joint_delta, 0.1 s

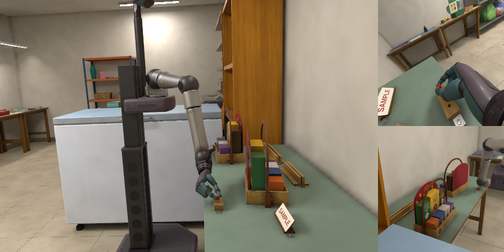R joints 52 97 -1 67 38 -51 58, 391 -565 54, 62 -58 -53, -68 -73 0, 1, tips 16 36 124, 16 60 125, 7 45 64, -10 42 57, -21 41 52. Torso joints 893. Base. Camera 387 -1607 523, -9 98 -17, 100 8 -5

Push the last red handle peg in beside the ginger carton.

R501433509562522510487499t500507498i500494498m500500501r500500500l500500500
